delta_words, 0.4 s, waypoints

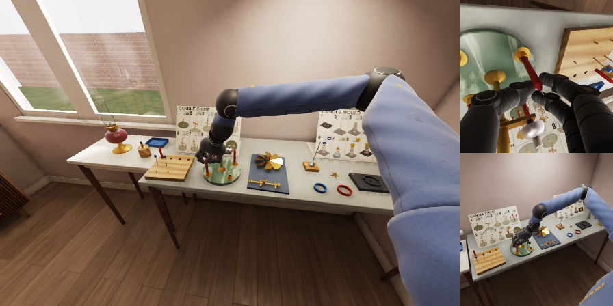R -113 455 602, -32 84 44, -91 -40 9, 0, tips 0 -13 176, 15 13 179, -15 3 175. Base. Head -7 34. Camera 1375, 0 57 82, 100 0 0

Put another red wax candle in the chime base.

R left 1 down 3 tipaway 1 tipright 1 open 1t500511495i500485494m500500500 B500500500
